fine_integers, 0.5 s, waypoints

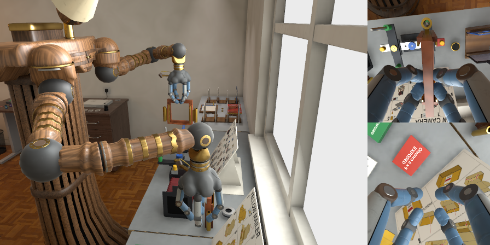R 658 -460 240, 0 0 -100, 100 -1 0, 36, tips 0 -28 179, 28 0 179, 0 28 179, -28 0 179. L 470 331 409, 0 1 -100, -63 78 1, 19, tips 0 20 178, 19 -3 177, 2 -18 178, -19 2 177. Base. Camera 724 -1199 835, -14 93 -34, 99 14 -2
65751,-45977,23985,22258,22119,9,3627,0,-2753,17939,2800,41,17903,-6,2834,17929,-2786,12,17884,47037,33053,40880,-10448,29594,146,1856,0,1976,17774,1940,-252,17696,237,-1840,17780,-1897,216,17709,0,0,0

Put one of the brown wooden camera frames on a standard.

65825,-46040,23941,22239,22205,-42,3625,0,-2761,17939,2858,41,17904,-6,2824,17932,-2796,19,17881,47346,33705,38680,-11417,29173,306,354,100,811,17179,641,960,16905,-949,-326,16875,-595,-984,16908,2,-58,-2
